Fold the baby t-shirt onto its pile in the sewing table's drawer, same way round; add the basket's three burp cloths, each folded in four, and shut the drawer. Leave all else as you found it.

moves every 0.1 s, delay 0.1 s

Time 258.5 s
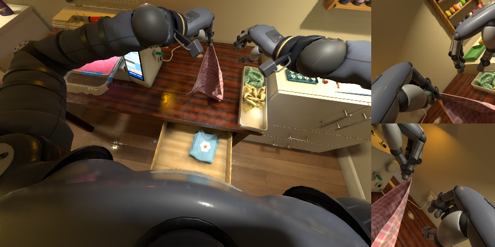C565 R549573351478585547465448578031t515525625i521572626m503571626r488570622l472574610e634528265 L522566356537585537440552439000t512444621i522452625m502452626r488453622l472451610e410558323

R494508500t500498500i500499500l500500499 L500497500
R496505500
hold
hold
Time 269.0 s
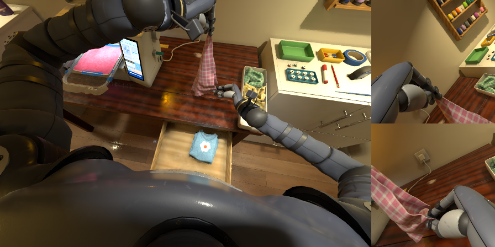C565 R539617349417539539542497591000t514543624i522551626m504548625r488547621l472549609e626592252 L521558356537585537440552439000t512444621i522452625m502452626r488453622l472451610e410553323

R514476496501496487500 L494500500
R514475496501496485500 L492500500500499500500
R512476496500496485500 L491500499499499500500
R510477496500495485500 L491500499500499500500e491496495
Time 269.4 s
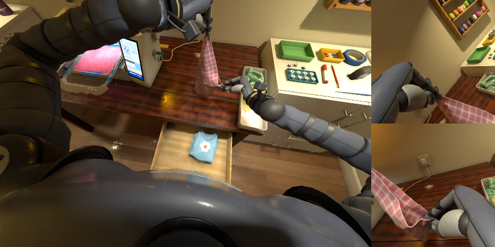C565 R545607347424555536536488593000t514543624i522551626m504548625r488547621l472549609e633577256 L518558356536585538441553438000t512444621i522452625m502452626r488453622l472451610e408553322

R509478497501495485500 L490500499500498500500
R507478497501496485500 L489499499
R505479496500496485500 L488500499
R502479497501496485500 L487500499500499501500
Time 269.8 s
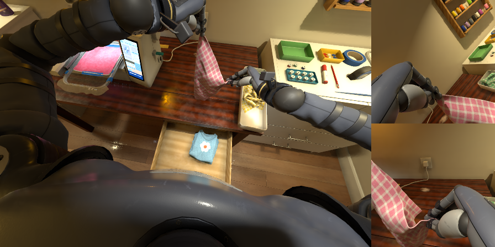C565 R549598346437570532526480594000t514544624i522551626m504548625r488547621l472549609e637564257 L514558355536585538443552437000t512444621i522452625m502452626r488453622l472451610e404553320

R500480497502496486500 L487501499499498501500
R499482496503495486500 L486504499499497501500
R498483495504495486500e499486507 L484509498498496502500
R497483495505496486500e500485507 L482514496497495502500
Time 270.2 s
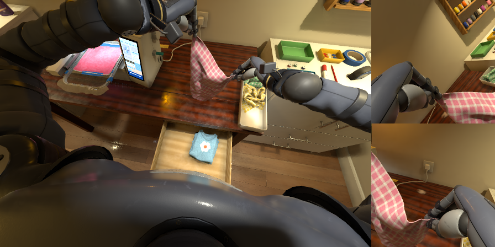C565 R550590344452582531514472595000t514544624i522551626m504548625r488547621l472549609e637557260 L508559355533586539444551435000t512444621i522452625m502452626r488453622l472451610e400553316

R497483495506496486500 L479519495497495502500
R496484494506495487500 L477524494498495502500
R496485494506495487500 L476526493498495502500
R497488494505496488500 L479524494498496502500
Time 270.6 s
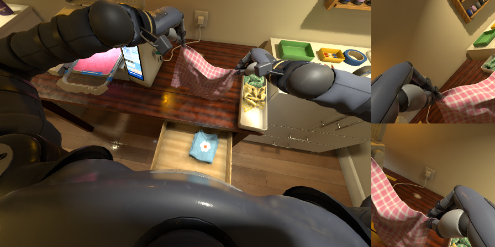C565 R550582342467587536501462593000t514544624i522551626m504548625r488547621l472549609e637550262 L498567353528588538448547429000t512444621i522452625m502452626r488453622l472451610e393555310

R498491495504497491500 L483520495498497502500
R499494497503498494500 L487515496
R500496498502499495500 L491511497499499501500
R500497498501499497500 L495506498
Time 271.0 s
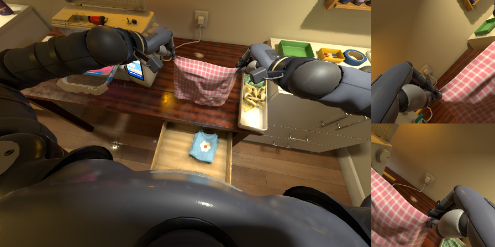C565 R549578340478589540491457590000t514544624i522551626m504548625r488547621l472549609e636548264 L490576350524590537450544425000t512444621i522452625m502452626r488453622l472451610e387557303

hold
R500500500 L500500500500499500500
hold
hold
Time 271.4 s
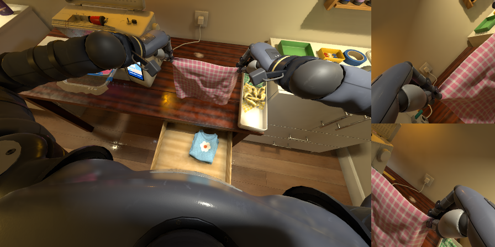C565 R549577339480589541489456589000t514544624i522551626m504548625r488547621l472549609e636547264 L489577350524590536451543425000t512444621i522452625m502452626r488453622l472451610e386557302

hold
hold
hold
hold
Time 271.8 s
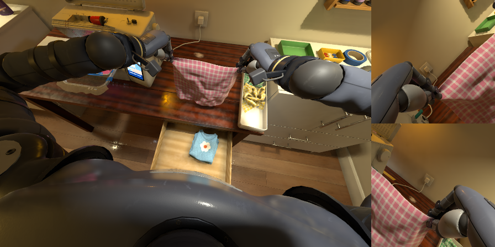C565 R549577339480589541489456589000t514544624i522551626m504548625r488547621l472549609e636547264 L489577350524590536451543424000t512444621i522452625m502452626r488453622l472451610e386557302

hold
hold
hold
hold
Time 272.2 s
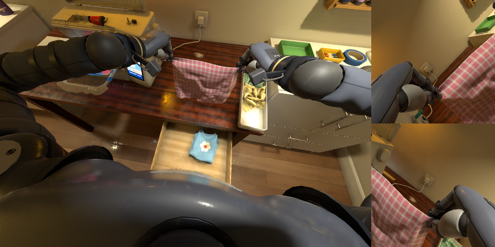C565 R549577339480589541489456589000t514544624i522551626m504548625r488547621l472549609e636547264 L489577350524590536451543424000t512444621i522452625m502452626r488453622l472451610e386557302

hold
hold
hold
hold
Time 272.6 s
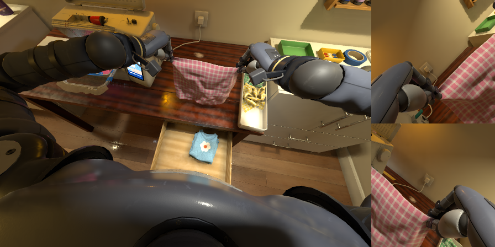C565 R549577339480589541489456589000t514544624i522551626m504548625r488547621l472549609e636547264 L489577350524590536451543424000t512444621i522452625m502452626r488453622l472451610e386557302

hold
hold
hold
hold
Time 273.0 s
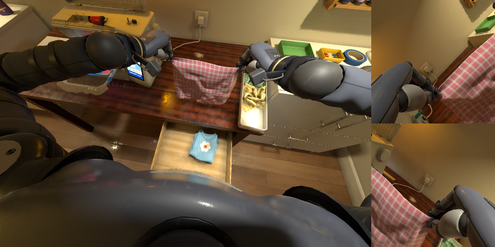C565 R549577339480589541489456589000t514544624i522551626m504548625r488547621l472549609e636547264 L489577350524590536451543424000t512444621i522452625m502452626r488453622l472451610e386557302

hold
hold
hold
hold
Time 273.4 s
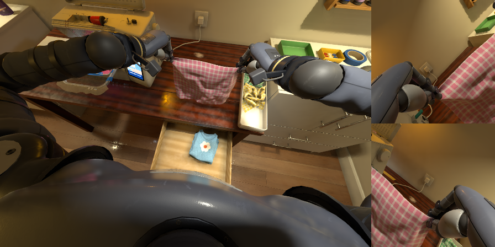C565 R549577339480589541489456589000t514544624i522551626m504548625r488547621l472549609e636547264 L489577350524590536451543424000t512444621i522452625m502452626r488453622l472451610e386557302

hold
hold
hold
hold
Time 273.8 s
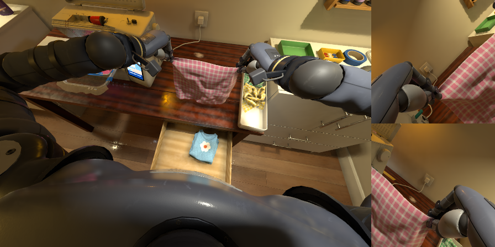C565 R549577339480589541489456589000t514544624i522551626m504548625r488547621l472549609e636547264 L489577350524590536451543424000t512444621i522452625m502452626r488453622l472451610e386557302

hold
hold
hold
hold
hold
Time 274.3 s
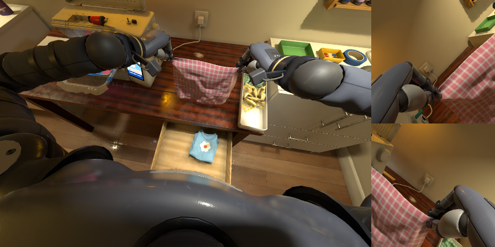C565 R549577339480589541489456589000t514544624i522551626m504548625r488547621l472549609e636547264 L489577350524590536451543424000t512444621i522452625m502452626r488453622l472451610e386557302

hold
hold
hold
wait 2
R500504498499500499500 L499503499499500500500
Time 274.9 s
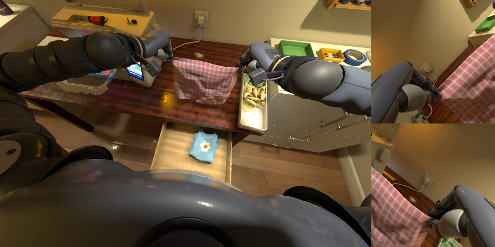C565 R549577339480589541489456589000t514544624i522551626m504548625r488547621l472549609e636547264 L489577350524590536451543424000t512444621i522452625m502452626r488453622l472451610e386557302

R499508496497500499500 L499506497498500501500e498497499
R499513495496500498500 L499510495496500503500
R500518496495501498500 L498514496496500503500
R501522502497501498500 L499519503
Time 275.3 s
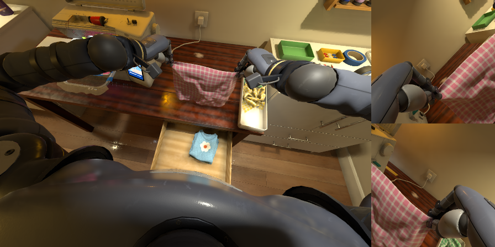C565 R549582338482591537488461591000t514544624i522551626m504548625r488547621l472549609e636548265 L489581348521592533450539423000t512444621i522452625m502452626r488453622l472451610e386557302

R503523510500501498500 L501521511
R504519519502501498500e498508506 L503519519501500499500
R505515525504500499500e497508506 L504516525503500498500
R506514526505500500500e495510506 L504515526504500498500
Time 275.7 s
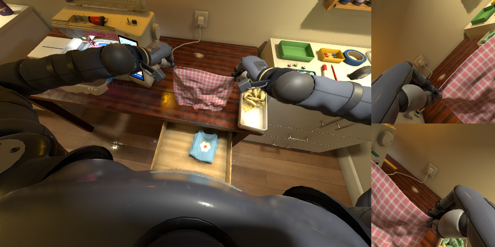C565 R551591344485591538489461591000t514544624i522551626m504548625r488547621l472549609e634552268 L489590354522592533450539423000t512444621i522452625m502452626r488453622l472451610e387560302

R506515525504500500500e496508506 L504515525503500498500
R505516524 L505517524
R505518524 L504519524501500499500
R504520523 L504520523
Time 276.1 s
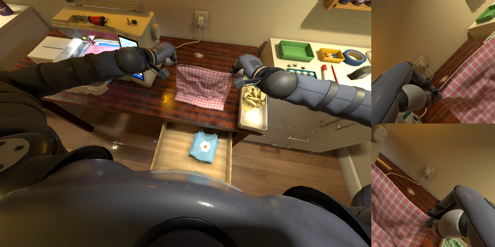C565 R553598355485590541489457589000t514544624i522551626m504548625r488547621l472549609e633556271 L491597366524590536451543424000t512444621i522452625m502452626r488453622l472451610e390565305

R504521522 L504521522
R504521521 L504521522
R504521520 L504521520
R503519517 L503519517e509506506
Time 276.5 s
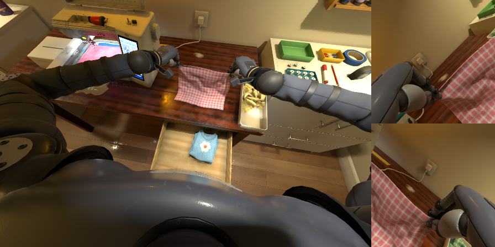C565 R555608365485590541488457589000t514544624i522551626m504548625r488547621l472549609e629561275 L493606376524590536451543424000t512444621i522452625m502452626r488453622l472451610e394570307

R503516514 L502516514
R502512510 L501512510
R502508506 L502508506
R501504503 L501504503
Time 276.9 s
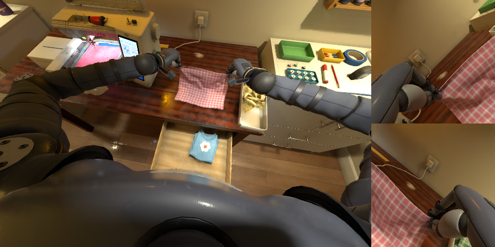C565 R556615371485590541489457589000t514544624i522551626m504548625r488547621l472549609e626565277 L494613381524590536451543425000t512444621i522452625m502452626r488453622l472451610e398573309

hold
hold
hold
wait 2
R500502496e501499499 L499502497
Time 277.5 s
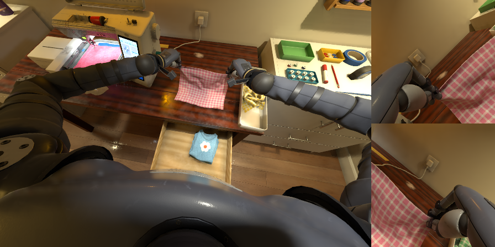C565 R556615371485590542489457589000t514544624i522551626m504548625r488547621l472549609e626566278 L494614382524590536451544425000t512444621i522452625m502452626r488453622l472451610e399573310

R499504493501501500500e501503497 L498504494501500500500
R498507489502501500500e502507494 L498507490502499500500
R497510485502500499500 L497510487502499499500
R497514482502500499500 L497514484501499498500
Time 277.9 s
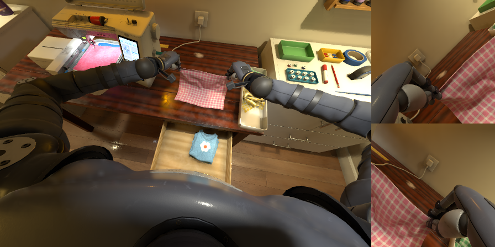C565 R555617369485589543490455589000t514544624i522551626m504548625r488547621l472549609e627567276 L494616380524589538451545425000t512444621i522452625m502452626r488453622l472451610e398575308

R496517480503500499500 L497516482502499498500
R496519479503500499500 L497519481503499499500
R496519480503501500500 L496520482503499499500
R496520480504501500500 L496521483503499498500
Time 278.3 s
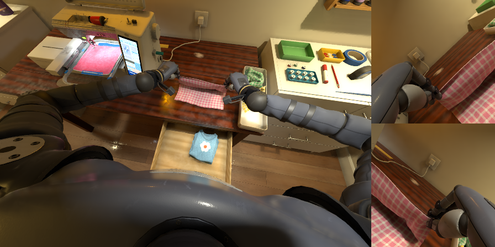C565 R554624360486587547489452587000t514544624i522551626m504548625r488547621l472549609e628574271 L492623372526588541453548426000t512444621i522452625m502452626r488453622l472451610e395582302

R496521481504500499500 L496522483503499498500
R497521482504500499500e498515489 L497522483503499498500
R497521483503501500500e497514490 L497522484503499498500e499515484
R498519486503501500500e497513491 L498520487502499499500
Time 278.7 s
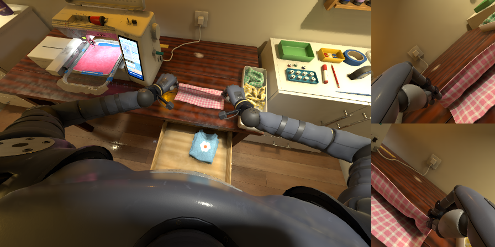C565 R552633352487585552489447584000t514544624i522551626m504548625r488547621l472549609e627582265 L491632364528585545456553427000t512444621i522452625m502452626r488453622l472451610e394589293

R498516489503500499500 L498517490502499499500
R498512492 L498513492
R499509494501500500500 L499510494501499499500
hold
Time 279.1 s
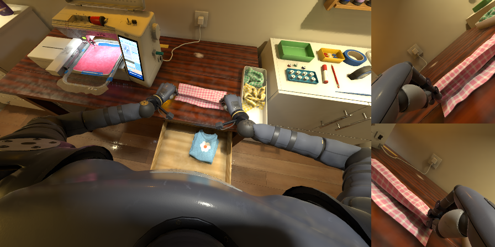C565 R551640347488583555490444582000t514544624i522551626m504548625r488547621l472549609e626587262 L490640360528583548458556429000t512444621i522452625m502452626r488453622l472451610e394594288

R500501499
L500500500
hold
hold
R500501499502500500500 L499501499501500500500
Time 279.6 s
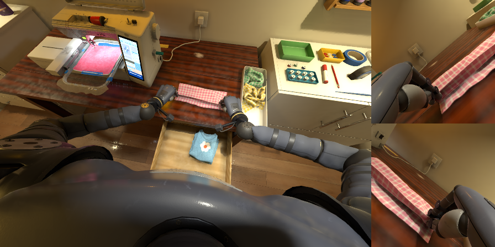C565 R551641346488582555490444582000t514544624i522551626m504548625r488547621l472549609e625587261 L490641359529582549459557429000t512444621i522452625m502452626r488453622l472451610e394595287

R500502498504500500500 L499502498503500499500
R500503498506501500500 L499503497505500497500
R500504497507501500500 L498505497506500496500
R500504496506501500500 L498505497505500497500
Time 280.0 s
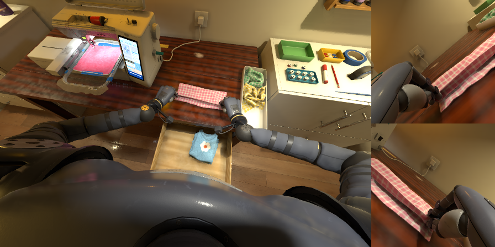C565 R551642346488579560490439579000t514544624i522551626m504548625r488547621l472549609e625590260 L490641358530580552460560431000t512444621i522452625m502452626r488453622l472451610e394598284

R500502497504500500500 L499503497504500498500
R500501499502500500500
hold
hold
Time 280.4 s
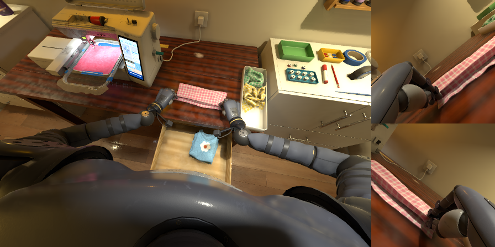C565 R551643345489575565491434575000t514544624i522551626m504548625r488547621l472549609e624592258 L489643357533575557462566435000t512444621i522452625m502452626r488453622l472451610e395601279

hold
Rt505532483i497479490m501492495r499502500l500502500 Lt507479487i497517491m503509494r499498500l500498500
Rt503513493i498493496m500503498r499508501l499509501 Lt504498497i499503498m502499497r499489502l499492501
R501500500t501491499i499510500m500512500r500515501l499515501 Lt504515502i500487501m501485501r500488500l499480501
Rt501483501i500514501m500516501r499519501l500515500 Lt502529505i500482502m501486500r500486500l500485500
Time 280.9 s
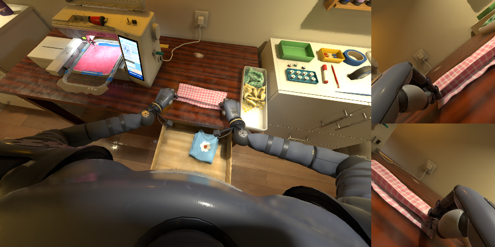C565 R551643345489575565491434575000t514545623i521553626m504551624r487552622l472554610e624592258 L489643358533575557462566435000t513443619i522451625m503450626r487447623l471446610e395601279

Rt501480502i500515500m500516501r501512500l501508499 Lt502534506i500486501m501486499r501493499l501492499
Rt500488501i500508499m500508500l501506499 Lt503541508i501486502m501481501r500492500l501496499
Rt500489501i500502499 Lt503547509i500484502m501478501
R500502499500500500500t500490501 Lt502541507i498493501m501482502r500497500
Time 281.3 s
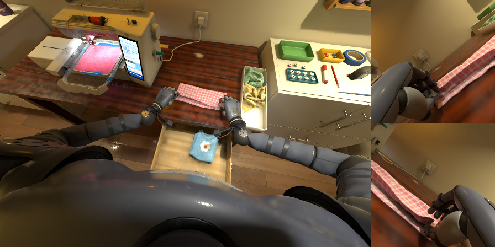C565 R551643345489575565491434575020t515533623i521567625m504567625r488567622l473567609e624592258 L489643358533575557462566435014t516466622i522437625m504436624r488435622l472433610e395601280

Rt500489502i500499500m500499500 Lt499510502i499498500m500499501
Li499501500m499506501
Rt499489502
Rt499489502 Lt499507502i500501500
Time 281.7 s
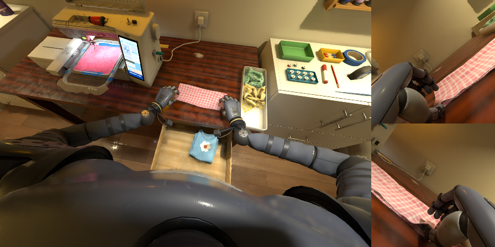C565 R551642345489575566491434574021t516530623i521567625m504566625r488567622l473569609e624592258 L489642358533575557462566435026t516474623i521433625m504432625r488433622l472431609e395601280

Rt499488502 Lt498507502
Lt498507502
Rt499487502 Lt498507502
hold
R500503499t499487502
Rt499486502 L499503501t498507501
hold
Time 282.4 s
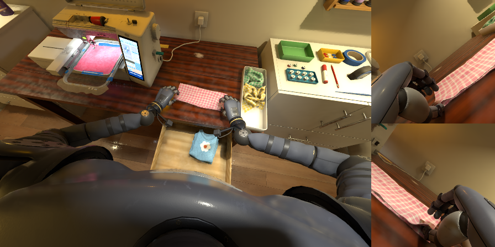C565 R551642345489575566491434574023t515529624i521567625m504566625r488567622l473569609e624592258 L490642358533575557462566435024t516473625i521434625m504433625r488433622l472431609e395600280

R500504499t499487502 L499503500t497508501
R501503499t499487502
L499502500
R500504499 Lt496508501
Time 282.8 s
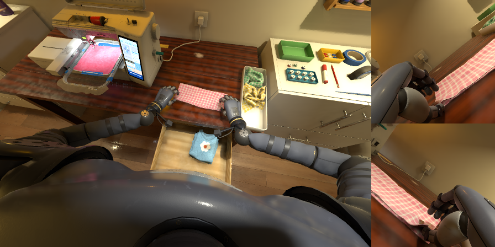C565 R551641345489575566491434574024t516527625i521567625m504566625r488567622l473569609e624592258 L489642357533575557462566435024t516473625i521434625m504433625r488433622l472431609e394600280

hold
Lt497507500
Lt497507500
Rt498489501
hold
hold
Lt498506501
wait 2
R501500497 L499498499t498505501
R501496494t499490501 L497493497
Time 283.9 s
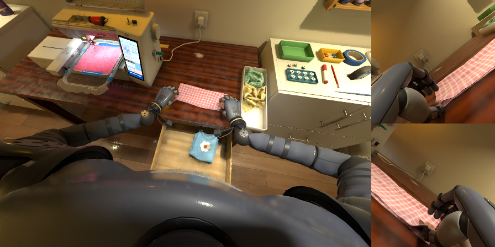C565 R551641345489575566491434574025t515527625i521567625m504566625r488567622l473569609e624592258 L489642357533575557462566435025t515474625i521434625m504433625r488433622l472431609e394600280

R502492490 L494489493t499503500
R503490486t500496501 L492486489t501497499
R505486485498500499500t500504500 L491483489498503502500t502495499
R506483485495500499500t501509499e512482495 L491482491495506504500
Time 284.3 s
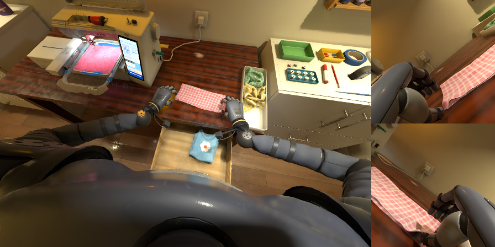C565 R552638340489575565491434575034t514517626i521567625m504566625r488567622l473569609e627590255 L487637354533575557462566435029t513477625i521434625m504433625r488433622l472431609e390597278

R508481489493500499500 L493483495493508506500
R508481491492501498500t501505499 L495484497491509507500
R508482492491501498500 L496485499491509508500
R509482493491500498500 L497486499491510508500
